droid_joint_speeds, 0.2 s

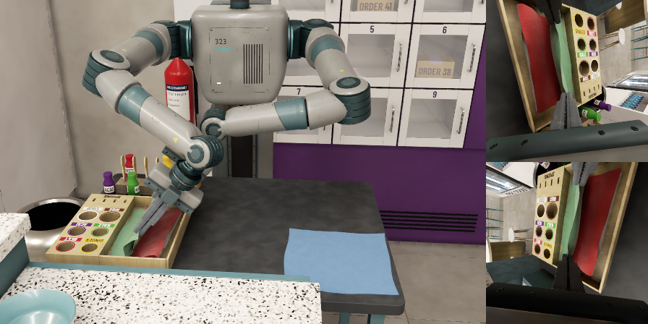R joints 92 14 -115 75 82 -102 -115, 677 -226 82, -5 -62 -78, 6 78 -62, 2. L joints 82 10 -99 101 -99 43 87, 505 -213 83, -4 -62 -79, -6 -78 62, 2. Torso joints 716. Base. Camera 1724 40 731, -91 -2 -41, -2 100 -1

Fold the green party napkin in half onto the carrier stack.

[-0.08, -0.21, -0.06, -0.20, -0.03, -0.03, 0.04, 1.00, -0.13, 0.20, -0.01, 0.07, -0.01, -0.16, -0.17, 1.00, -0.002, 0.000, 0.000, 0.00]
